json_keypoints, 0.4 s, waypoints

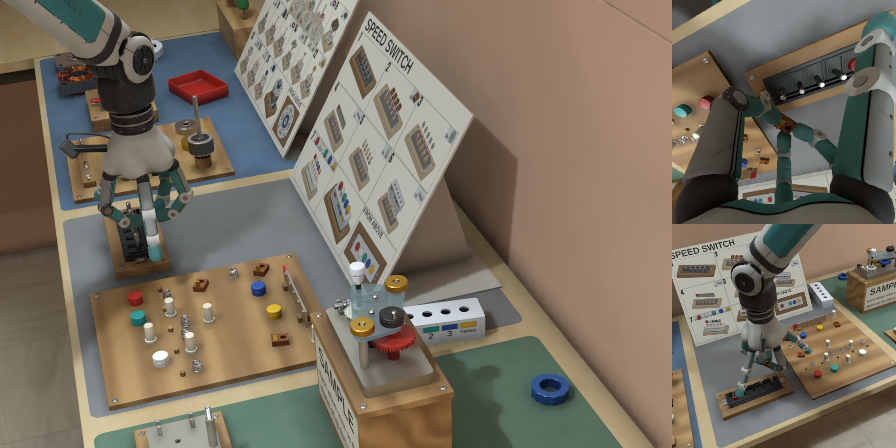R 527 375 866, 0 -1 -100, 98 18 0, 19, tips 0 -18 133, 107 -34 135, 11 15 133, -10 13 132, -101 -33 138. Camera 335 -1027 1642, 28 82 -50, 93 -35 -6
{"arm": {"points": [526.5, 376.0, 986.3, 507.4, 371.7, 866.2, 546.2, 378.8, 866.3], "thumb": [0.0, -17.9, 132.6], "index": [106.9, -34.3, 134.8], "middle": [11.1, 15.2, 132.9], "ring": [-9.6, 13.3, 131.9], "little": [-101.4, -33.3, 138.0]}}

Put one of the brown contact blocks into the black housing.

{"arm": {"points": [510.1, 450.8, 977.1, 498.3, 452.7, 857.1, 522.6, 449.5, 857.1], "thumb": [0.0, -16.5, 131.8], "index": [107.5, -35.1, 134.3], "middle": [9.2, 12.5, 131.0], "ring": [-9.2, 13.2, 131.9], "little": [-102.2, -32.8, 137.8]}}
